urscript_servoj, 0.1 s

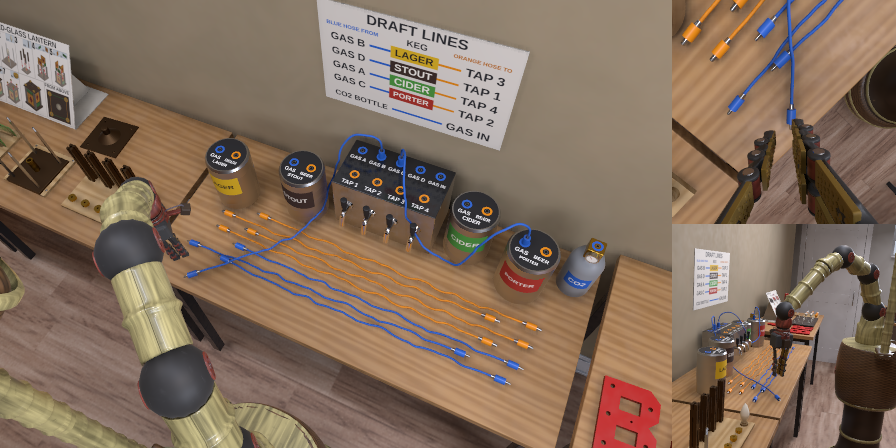R joints -49 26 36 71 -4 47 -83, 471 482 921, 4 -4 -100, -72 -70 0, 20. Torso joints 253. Base. Camera -8 -294 2242, 46 26 -85, 41 -91 -6
servoj([-0.8509, 0.4602, 0.6205, 1.2388, -0.0690, 0.8200, -1.4412])
rq_move(217)
set_torso([0.253])
set_base([0.000, 0.000, 0.0000])

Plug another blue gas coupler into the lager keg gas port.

servoj([-0.7954, 0.4895, 0.6702, 1.2537, 0.2022, 0.7162, -1.6346])
rq_move(193)
set_base([0.000, 0.000, 0.0001])
